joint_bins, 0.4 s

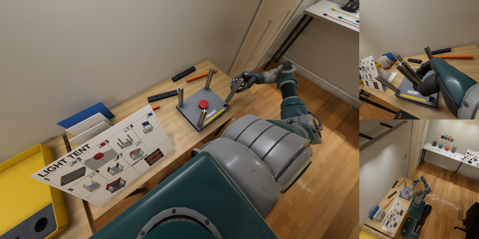R joints -26 53 47 60 123 -101 -26, 275 -520 176, -3 90 -44, 100 5 3, 15, tips 15 31 124, 24 60 125, 7 61 125, -10 43 56, -22 42 51. Torso joints 741. Base. Head -35 63. Camera 101 -43 662, 36 -26 -90, -58 -81 0

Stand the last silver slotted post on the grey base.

133 126 121 120 125 128 122 0 129 128 128 128 128 128 128 128 128 128 128 128 128 128 128 128 128 128 128 128 128
